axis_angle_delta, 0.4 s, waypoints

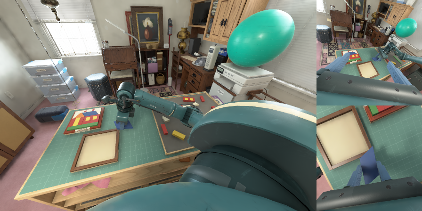R 482 -175 948, 26 15 -95, 76 -64 11, 42. L 466 192 1246, 42 -85 -33, -88 -46 8, 110. Base. Head -43 39. Camera 92 -58 1360, 57 -53 -63, -68 -73 0

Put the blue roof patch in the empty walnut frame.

right position: 3.4 8.5 -1.4; rotation: 0.55 0.29 0.79 10.5; gripper: 3.2
left position: 0.0 0.0 0.0; rotation: -0.73 -0.19 -0.66 0.1
base: 0.0 0.0 0.0
